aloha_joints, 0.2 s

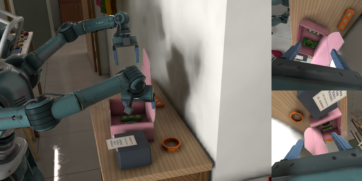R joints 109 29 -100 61 -46 75 -53, 596 -107 241, 7 59 -80, -99 14 1, 91. L joints 123 44 -110 66 -55 93 -53, 545 291 276, 7 -30 -95, 96 27 -1, 92. Torso joints 494. Base. Camera 596 -1178 801, -1 91 -42, 100 -1 -5
[2.154, 0.774, -1.929, 1.148, -0.964, 1.620, -0.924, 0.84, 1.898, 0.513, -1.745, 1.056, -0.807, 1.312, -0.929, 0.82, 0.494, 0.000, 0.000, 0.000]

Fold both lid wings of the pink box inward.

[2.084, 0.649, -1.915, 0.865, -0.974, 1.673, -1.067, 0.84, 1.861, 0.383, -1.724, 0.802, -0.801, 1.401, -1.048, 0.82, 0.494, 0.000, 0.000, 0.000]
